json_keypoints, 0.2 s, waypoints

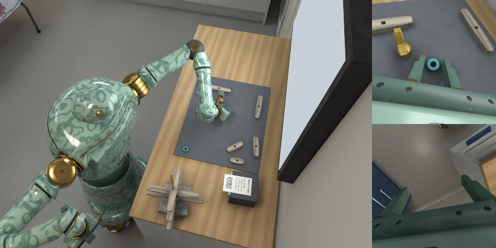R 338 -366 121, 0 0 -100, 9 100 0, 110. L 507 467 23, 20 74 -64, 96 -28 -2, 37. Base. Camera 770 -401 1239, -28 47 -84, 87 49 -1
{"right": {"points": [338.0, -366.5, 241.1, 332.1, -431.2, 121.1, 343.8, -301.7, 121.1]}, "left": {"points": [482.7, 378.2, 99.9, 534.3, 458.7, 22.2, 480.1, 474.8, 23.4]}, "base": [0.0, 0.0, 0.000]}

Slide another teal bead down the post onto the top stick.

{"right": {"points": [338.1, -366.6, 241.0, 332.2, -431.4, 121.0, 343.9, -301.9, 121.0]}, "left": {"points": [482.8, 378.7, 100.9, 517.2, 463.9, 23.1, 498.1, 469.6, 23.5]}}
